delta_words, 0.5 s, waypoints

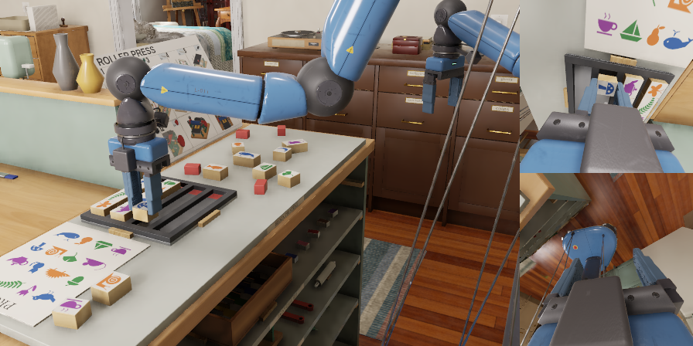R 454 350 1317, 0 100 0, 81 0 59, 94. L -216 393 852, 0 100 0, -88 0 48, 33. Base. Camera 456, -1 37 93, 100 3 0

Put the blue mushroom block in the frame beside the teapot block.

R right 0 L left 3 down 14 near 5 close 9 B500500500
